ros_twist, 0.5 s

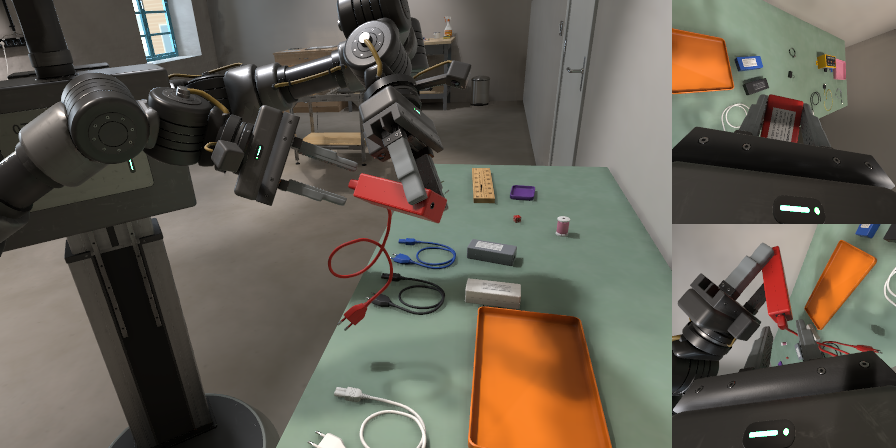R 547 302 1161, 41 81 -41, 18 -51 -84, 34. L 646 359 1157, 73 -18 -65, 30 -78 55, 45. Camera 1034 64 1355, -82 38 -42, 45 89 -8

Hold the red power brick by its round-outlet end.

right_twist: {linear: {x: -0.030, y: -0.142, z: 0.027}, angular: {x: 0.00, y: 0.00, z: 0.00}}
right_gripper: {position: 0.034}
left_twist: {linear: {x: -0.007, y: 0.011, z: -0.054}, angular: {x: 0.17, y: 0.04, z: -0.05}}
left_gripper: {position: 0.035}
